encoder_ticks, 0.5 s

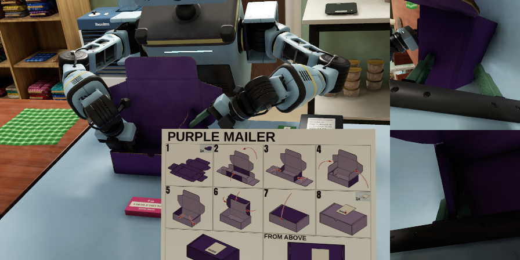R joints 129 16 -100 61 118 -104 -132, 552 -120 24, -50 0 -87, 3 100 -2, 9. L joints 112 46 -70 90 122 -67 -145, 577 132 97, -3 -79 -61, 0 61 -79, 75. Torso joints 252. Base. Camera 1637 422 695, -85 -25 -47, -23 97 -10
3514,2228,911,2745,3387,862,551,9,3328,2575,1249,3069,3442,1282,394,75,252,0,0,2048

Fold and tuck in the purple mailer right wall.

3515,2220,907,2737,3386,851,553,1,3458,2413,1135,2949,3358,1083,557,65,251,0,0,2048
